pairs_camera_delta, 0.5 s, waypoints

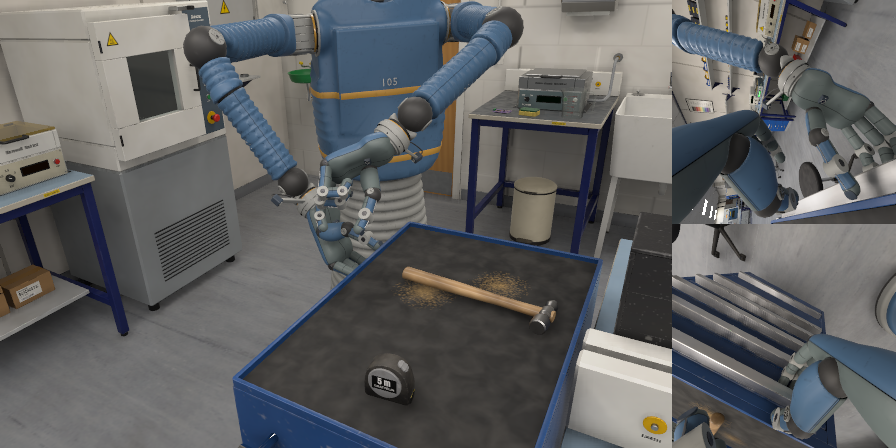R 95 84 1287, 78 20 -59, 7 91 41, 45, tips 26 40 198, 37 111 199, 7 111 199, -22 111 194. L 13 -1 1202, -15 93 -33, 96 7 -26, 36, tips 26 -32 198, 27 -118 200, 11 -70 120, -19 -65 106. Camera 1540, -5 -91 -42

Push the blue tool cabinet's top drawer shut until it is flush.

R: position x=-70 y=-15 z=+38 rotation rx=+0.4 ry=+0.0 rz=+1.3 grip=+1 thumb thumb_x=+0 thumb_y=-1 thumb_z=+0 index index_x=+0 index_y=+0 index_z=+0 middle middle_x=+0 middle_y=+0 middle_z=+1 | L: position x=+0 y=+0 z=+0 thumb thumb_x=+0 thumb_y=+0 thumb_z=+0 index index_x=+0 index_y=+1 index_z=+0 middle middle_x=+0 middle_y=+0 middle_z=+0 ring ring_x=+0 ring_y=+0 ring_z=+0
